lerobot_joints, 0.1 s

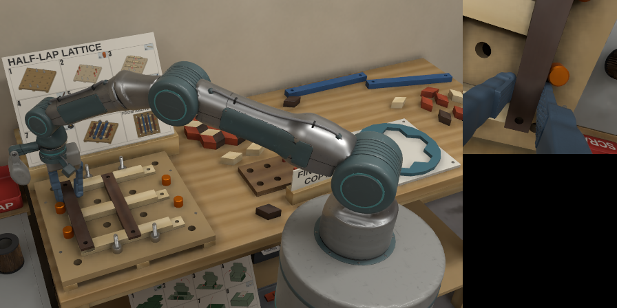R joints -45 72 47 0 61 45, 557 536 59, 0 0 -100, 0 100 0, 31. Torso joints 298. Base. Camera -657 631 1077, 72 -34 -60, -41 -91 2
{"j1.pos": -45.5, "j2.pos": 71.7, "j3.pos": 46.7, "j4.pos": 0.0, "j5.pos": 61.1, "j6.pos": 45.2, "grip.pos": 34, "t1.pos": 297.9, "forward.pos": 0.0, "left.pos": 0.0, "turn_left.pos": 0.0}

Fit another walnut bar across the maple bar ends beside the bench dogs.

{"j1.pos": -45.5, "j2.pos": 72.2, "j3.pos": 46.5, "j4.pos": 0.1, "j5.pos": 60.9, "j6.pos": 45.2, "grip.pos": 0, "t1.pos": 297.9, "forward.pos": 0.0, "left.pos": 0.0, "turn_left.pos": 0.0}
